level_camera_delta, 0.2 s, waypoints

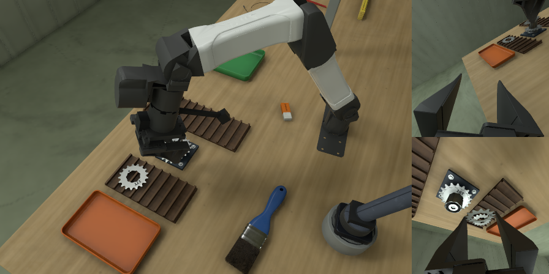R -79 575 409, -27 96 -12, 35 -2 -93, 60. L -89 557 31, -67 26 70, 70 55 46, 75. Camera 665, -1 79 61, 100 1 0

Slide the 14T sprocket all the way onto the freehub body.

R500496511497485501496
